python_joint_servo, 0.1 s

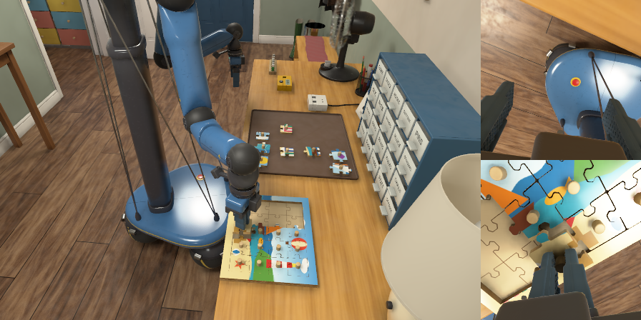R joints 72 12 99 0 -111 -35, 211 -615 56, 0 0 -100, -60 -80 0, 11. L joints 10 -21 132 0 -111 -10, 290 250 53, 0 0 -100, 0 -100 0, 94. Torso joints 625. Base. Camera 131 -1174 750, 10 76 -64, 99 -13 0
right.servo_j([1.253, 0.206, 1.726, -0.003, -1.935, -0.615])
right.gripper.move(0.011)
left.servo_j([0.167, -0.373, 2.307, 0.003, -1.933, -0.166])
left.gripper.move(0.094)
torso.move(0.625)
base.move(0.000, 0.000, 0.000)

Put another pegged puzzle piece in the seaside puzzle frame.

right.servo_j([1.250, 0.205, 1.714, -0.003, -1.922, -0.613])
right.gripper.move(0.000)
